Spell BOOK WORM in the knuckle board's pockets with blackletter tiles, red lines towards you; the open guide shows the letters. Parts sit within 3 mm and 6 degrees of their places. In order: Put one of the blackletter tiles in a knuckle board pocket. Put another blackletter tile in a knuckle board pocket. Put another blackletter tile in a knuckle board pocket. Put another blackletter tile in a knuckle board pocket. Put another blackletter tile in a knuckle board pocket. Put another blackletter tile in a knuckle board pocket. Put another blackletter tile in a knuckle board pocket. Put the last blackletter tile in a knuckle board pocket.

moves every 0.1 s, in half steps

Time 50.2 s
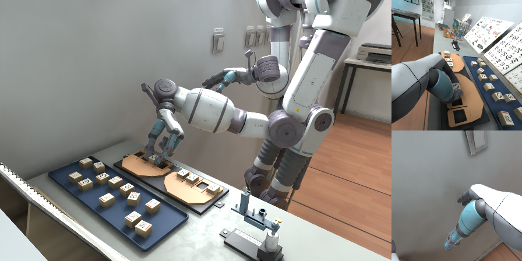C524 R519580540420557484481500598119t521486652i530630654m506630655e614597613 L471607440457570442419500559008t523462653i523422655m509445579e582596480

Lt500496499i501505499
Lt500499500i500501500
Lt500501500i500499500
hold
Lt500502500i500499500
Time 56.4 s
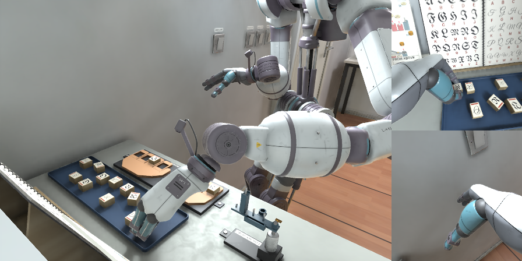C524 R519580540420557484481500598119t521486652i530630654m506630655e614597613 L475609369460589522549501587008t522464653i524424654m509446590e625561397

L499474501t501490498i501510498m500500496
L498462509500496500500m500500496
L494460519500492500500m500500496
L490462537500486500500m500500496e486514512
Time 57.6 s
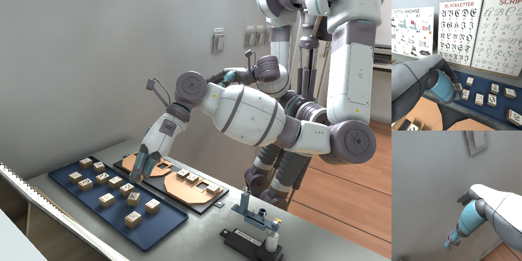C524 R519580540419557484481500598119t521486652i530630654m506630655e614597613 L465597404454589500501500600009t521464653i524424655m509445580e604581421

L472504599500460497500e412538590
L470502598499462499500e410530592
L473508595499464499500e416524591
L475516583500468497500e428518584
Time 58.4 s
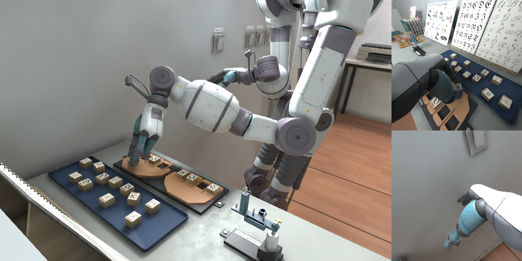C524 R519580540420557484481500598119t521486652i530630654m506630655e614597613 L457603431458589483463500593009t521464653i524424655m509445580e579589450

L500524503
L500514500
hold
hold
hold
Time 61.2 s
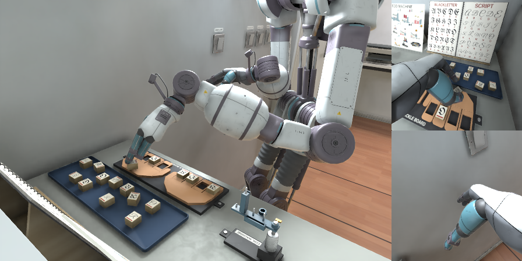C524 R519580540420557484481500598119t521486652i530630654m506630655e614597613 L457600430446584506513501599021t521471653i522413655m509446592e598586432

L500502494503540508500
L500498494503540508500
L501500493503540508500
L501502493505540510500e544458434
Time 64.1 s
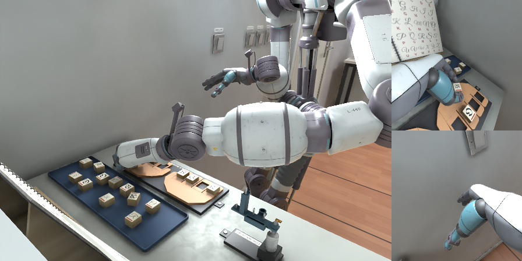C524 R519580540420557484481500598119t521486652i530630654m506630655e614597613 L457606429476571567594499535021t521471653i522413655m509446592e606546386

hold
Lt500498500i500503500
Lt500494500i501507500
hold
Lt500495500i501507500
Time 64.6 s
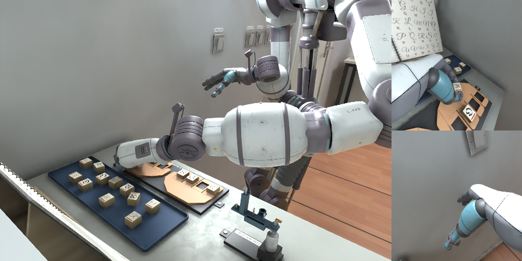C524 R519580540420557484481500598119t521486652i530630654m506630655e614597613 L457606429476571566594499535014t521466653i523418655m509446592e606546386

Lt500501500i500502500
Lt500497499i500506498m500500499
Lt500492498i501509497m500500496
Lt501489497i502510497
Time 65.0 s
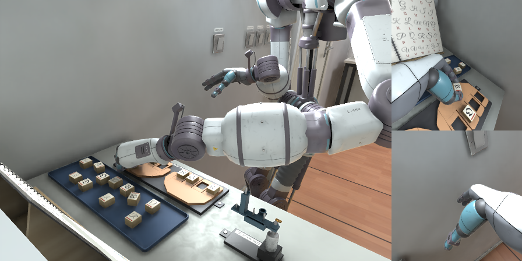C524 R519580540420557484481500598119t521486652i530630654m506630655e614597613 L457606429476571566594499535013t521467653i523421655m509446591e606546386

Lm500500496
L500488500t501489498m500500496
L499474501m500500496
L499466507500496500500m500500496
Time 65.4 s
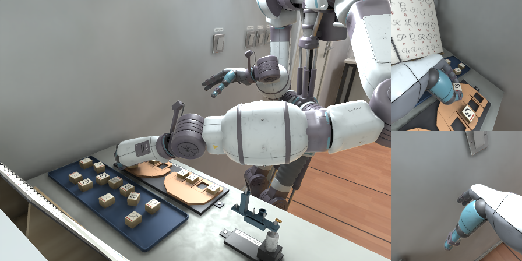C524 R519580540420557484481500598119t521486652i530630654m506630655e614597613 L456604429476571566594499535012t521466653i524421655m509446586e606545386

L502468515499490499500
L505476527498482496500i501510498m500500496
L507482537497476494500
L508490548497470492500e515548530
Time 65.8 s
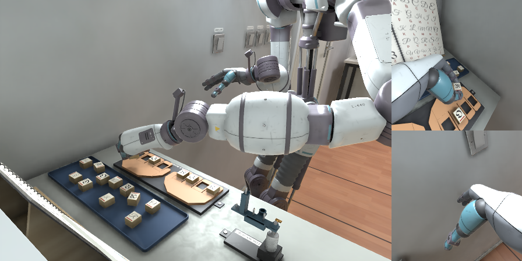C524 R519580540420557484481500598119t521486652i530630654m506630655e614597613 L457599433471572564590498543012t521465653i524420655m509446582e609546386

L506492552497466492500t502490497m500499498
L505496554497462492500
L506504552497462492500
L505506548497466492500
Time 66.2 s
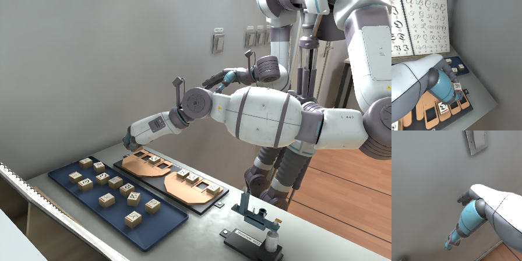C524 R519580540420557484481500598119t521486652i530630654m506630655e614597613 L458598444460575553575494566012t522465653i523420655m509445579e610560397

L505512542497470492500
L501518534497478494500
L503526527498484496500
L501528514
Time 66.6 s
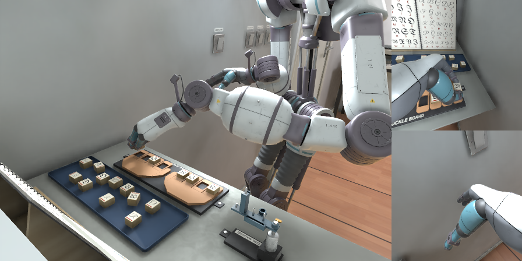C524 R519580540420557484481500598119t521486652i530630654m506630655e614597613 L458601450455577545563492577012t522465653i523420655m509445579e609571408

L502526507
L500514500
hold
hold
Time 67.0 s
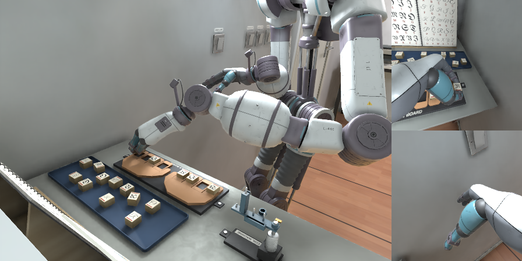C524 R519580540420557484481500598119t521486652i530630654m506630655e614597613 L458604451455577544562492578012t522465653i523420655m509445579e609573410

hold
L501504499499494501500e503506506
L501508499497490503500e508512512
L501512501
L499508501500498503500
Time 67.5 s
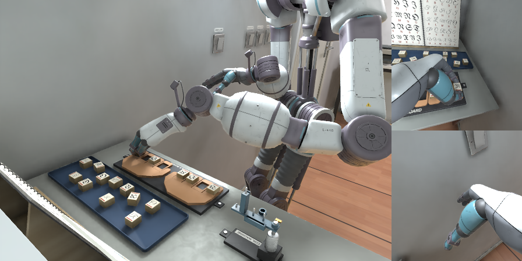C524 R519580540420557484481500598119t521486652i530630654m506630655e614597613 L458605450452577541558493581012t522465653i523420655m509445579e609574411

L497508500500500503500
L496506499499500504500
L496502499500500506500
L499502499500500508500
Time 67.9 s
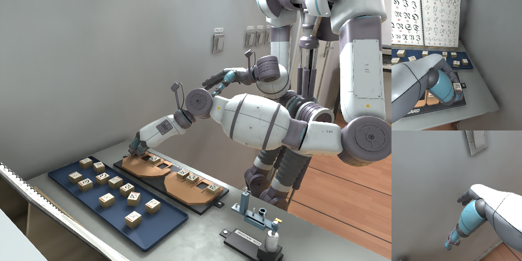C524 R519580540420557484481500598119t521486652i530630654m506630655e614597613 L458606450450576541559495581013t522466653i523420655m509445579e610575412

L501504499500500511500
L504506498501498514500
L504508498501498514500
L504506498502500513500
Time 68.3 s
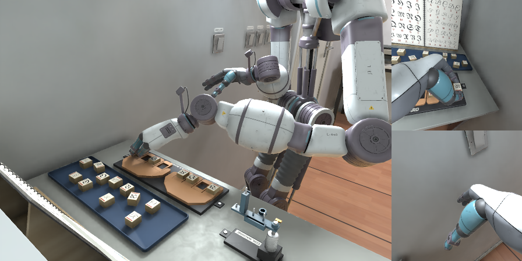C524 R519580540420557484481500598119t521486652i530630654m506630655e614597613 L458607450443571541559500581013t522466653i523421655m509445579e615577415

L503504500
L500502500500500503500
hold
L500502500
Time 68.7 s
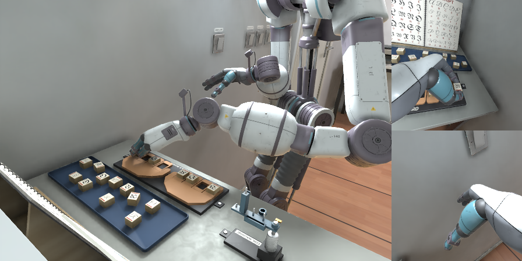C524 R519580540420557484481500598119t521486652i530630654m506630655e614597613 L459607450441569542559501581013t522466653i523421655m509445579e617578416

hold
Lt500495499i500505499
Lt499500500i500501500
Lt500501500i500499500
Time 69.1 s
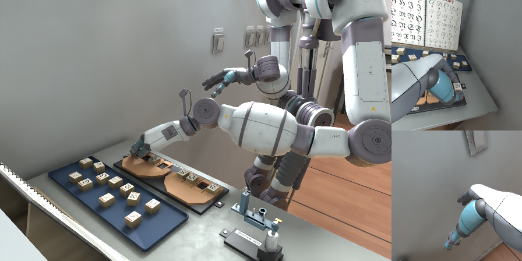C524 R519580540420557484481500598119t521486652i530630654m506630655e614597613 L459607450441569542559501581013t523466653i523420655m509445579e617578416

hold
Lt499501500i500499500
Lt499502500
Lt499506500i499495499m500500501
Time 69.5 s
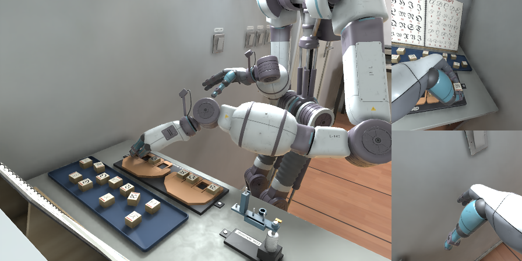C524 R519580540420557484481500598119t521486652i530630654m506630655e614597613 L459607450441569542559501581015t523467653i523418655m509445579e617578416

Lt498507500i499493499m500501506
Lt498508500m500500507
Lt498506501i500498500m500500507
L499494501t499503501m500500507
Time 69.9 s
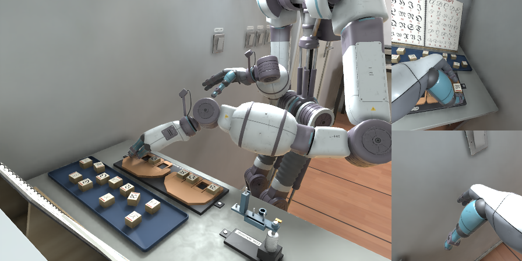C524 R519580540420557484481500598119t521486652i530630654m506630655e614597613 L459607450441569542559501581025t522475653i522412654m509445586e617578416

L499482501t500498500m500500506
L497472497t500495500m500501504
L494468489m499500502e492484479
L488470475501502501500
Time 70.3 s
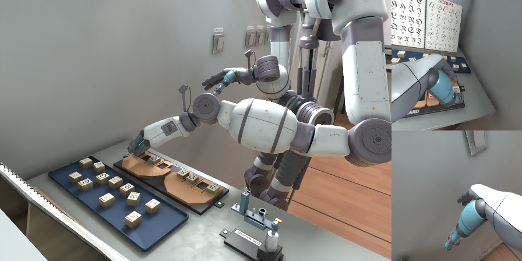C524 R519580540420557484481500598119t521486652i530630654m506630655e614597613 L458603450441569542559501581022t521472653i523413655m509446592e616577414

L480472457504502504500
L472482436506504505500m500500501
L463488419506504505500
L456494406506506508500e480456451
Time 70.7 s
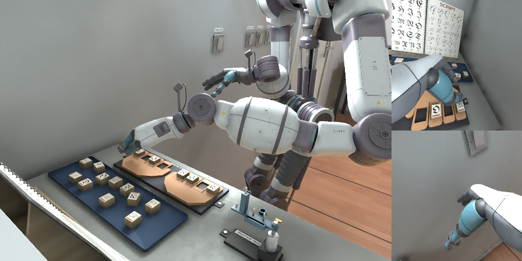C524 R519580540420557484481500598119t521486652i530630654m506630655e614597613 L453598438440566545560501580021t521471653i523413655m508446593e614571407

L456500403506506508500e478454453
L458506407507504507500e477456457
L461506418507504507500e475462466
L470514435506502505500e479470475
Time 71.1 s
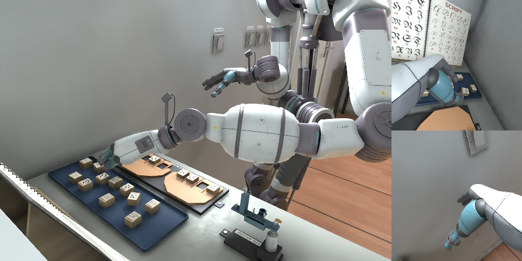C524 R519580540420557484481500598119t521486652i530630654m506630655e614597613 L444599420439561550564500577021t521471653i523413655m508446593e608562398

L480518454e484482488
L489518474500500503500e490494496
L497520489e496504502
L500518497500500500500e500508506
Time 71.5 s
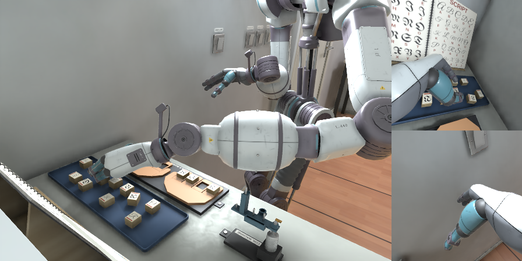C524 R519581540420557484481500598119t521486652i530630654m506630655e614597613 L441603414438559552564500577021t521471653i523413655m508446593e606559396

hold
hold
hold
hold
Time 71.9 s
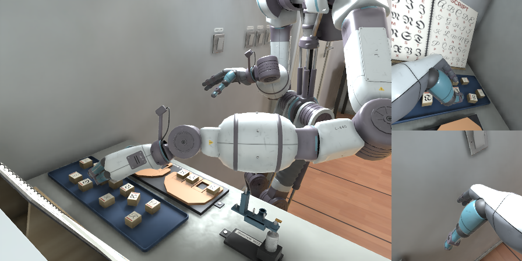C524 R519580540420557484481500598119t521486652i530630654m506630655e614597613 L441603414438559552564500577021t521471653i523413655m508446593e606560397

L501508501
L501518501
L501526501
L500524500
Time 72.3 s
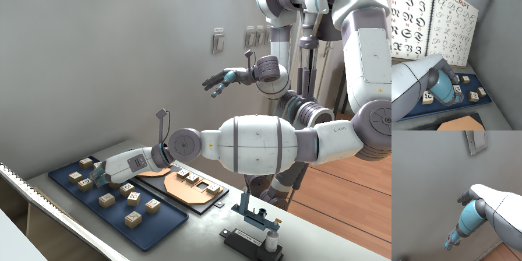C524 R519580540420557484481500598119t521486652i530630654m506630655e614597613 L441606414438559552564500577021t521471653i523413655m508446593e606561398

L501522501
L501516501
L500510500
hold
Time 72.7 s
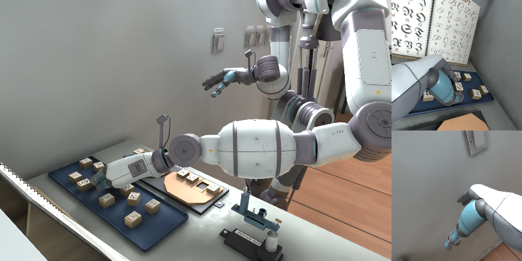C524 R519580540420557484481500598119t521486652i530630654m506630655e614597613 L441609414438559552564500577021t521471653i523413655m508446593e606563399

hold
Lt500498500i500501500
Lt500495500i500504500
hold
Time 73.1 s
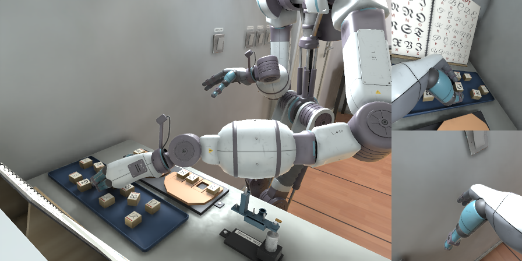C524 R519580540420557484481500598119t521486652i530630654m506630655e614597613 L441609414438559552564500577020t522470653i523413655m508446593e606563399

Lt500495500i500504500
Lt500496500i501504500
Lt500496500i501504500
Lt500500499i500501500
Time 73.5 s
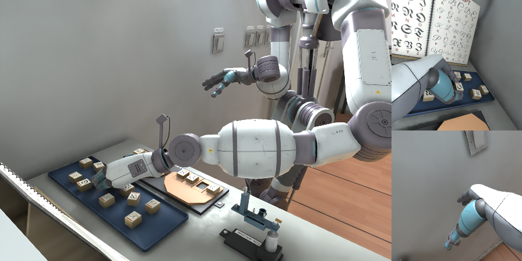C524 R519580540420557484481500598119t521486652i530630654m506630655e614597613 L441609414438559552564500577013t522465654i523417655m508446593e606563399

Lt500496499i500505499m500500499
Lt501492498i501508498m500500496
Lt501490498i501510498
L500500500t501489498i501510498m500500496
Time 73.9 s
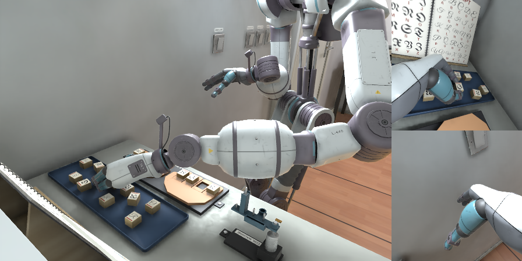C524 R519580540420557484481500598119t521486652i530630654m506630655e614597613 L441610414438559552564500577012t522464653i523418655m508446590e606563399

L500486500t500493499i500506499m500500496
L500472500t500496499i500504499m500500496
L503460503500494500500m500500496
L506460508500488500500m500500497
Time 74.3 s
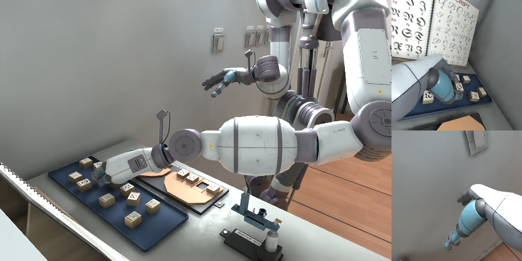C524 R519580540419557484481500598119t521486652i530630654m506630655e614597613 L441605414437559551563500578012t522464653i523418655m509446585e607562399

L511468515500480500500m500499497
L511472515500474500500t501494499i501506499e517560559
L514482521500466500500t501493498i501507498m500499497e515574581
L515488522500460500500t501492498i501508498
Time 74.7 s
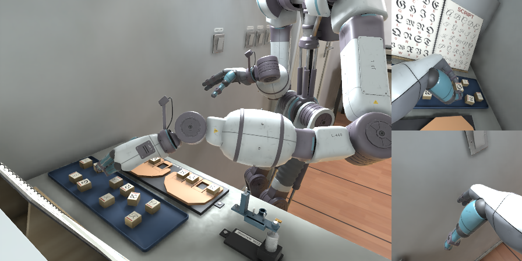C524 R519580540420557484481500598119t521486652i530630654m506630655e614597613 L444599416430559540549500587012t522464653i523418655m509445582e610573410

L518492525500458500500t501491498i501509498m500499498
L518498525500458500500t501490498
L517500523499458501500m500500499
L515502525499456501500i502510498e479556614
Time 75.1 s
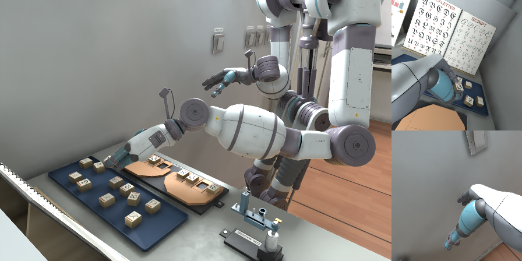C524 R519580540420557484481500598119t521486652i530630654m506630655e614597613 L447598420421558519523499597012t522464653i523418655m509444580e610588432

L515500525500456500500m500500499
L514500526499456499500
L514502526499458499500
L512500528499458499500e459522592
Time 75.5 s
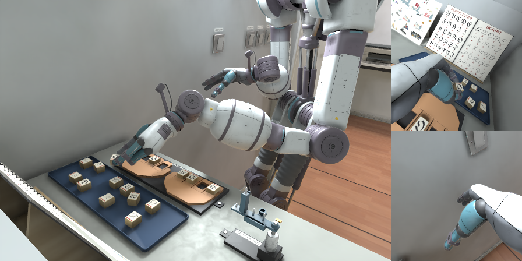C524 R519580540420557484481500598119t521486652i530630654m506630655e614597613 L450598423419559495494500600012t522464653i524419655m509444579e604596453

L511500526500458500500e456510554
L510500525500456500500e450498519
L511504524499458499500e446490497
L509498522499458499500e439486495
